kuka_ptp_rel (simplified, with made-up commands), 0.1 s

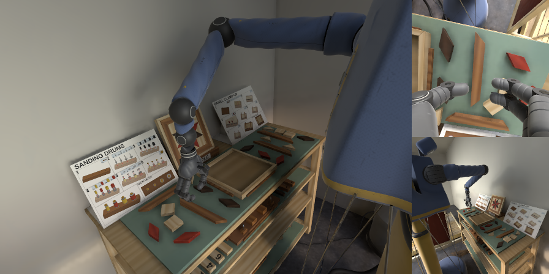R joints 97 2 -119 103 -61 0 106, 617 148 126, 0 0 -100, 11 99 0, 40, tips 0 -33 159, 15 30 160, -15 29 160. Torso joints 892. Camera 132 752 773, 49 -74 -46, -86 -51 -10

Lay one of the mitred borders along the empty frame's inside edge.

PTP_REL {A1 -0.62, A2 -0.01, A3 -0.27, A4 -0.45, A5 0.07, A6 -0.13, A7 -0.12}
GRIP(38.8)
